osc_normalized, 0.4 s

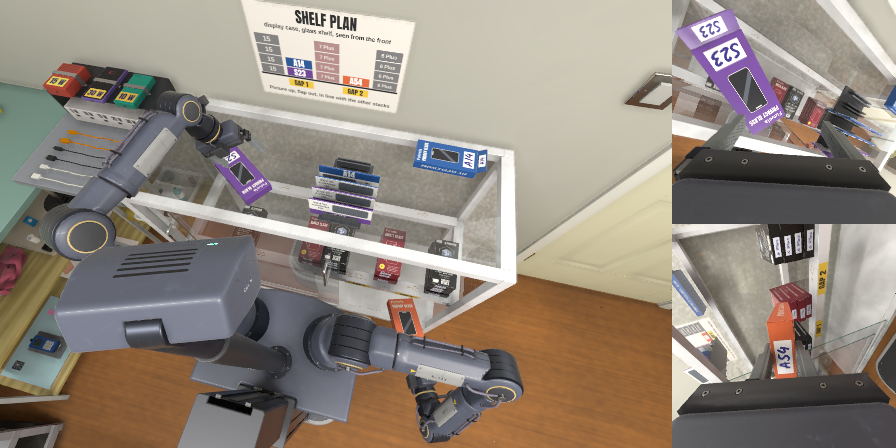R 111 -410 814, 90 34 -27, -31 7 -95, 29. L 453 203 1247, 24 -28 -93, 34 -87 35, 110. Base. Camera -34 -187 1949, 43 11 -90, 23 -97 -1

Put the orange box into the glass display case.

[0.022, -0.057, -0.548, -0.118, -0.328, -0.269, 0.56, 0.054, 0.114, -0.053, 0.146, 0.224, 0.375, -0.99, 0.000, 0.000, 0.000]
